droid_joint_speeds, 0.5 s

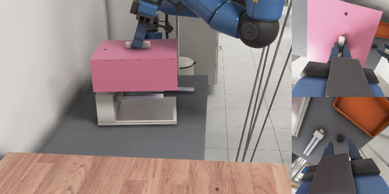R joints 6 2 94 7 -90 -58, 467 -231 918, 10 12 -99, 79 -61 0, 46. L joints -30 0 122 -11 -106 31, 439 58 1076, 33 3 -94, 10 -99 0, 16. Torso joints 845. Base. Camera 210 1200 1372, 17 -91 -37, -99 -17 -4

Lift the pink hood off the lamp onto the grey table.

[-0.01, -0.19, 0.32, -0.03, 0.23, 1.14, 0.51, 0.66, -0.29, 0.32, 0.21, 0.05, -0.57, 0.99, 0.000, 0.000, 0.000, 0.000]
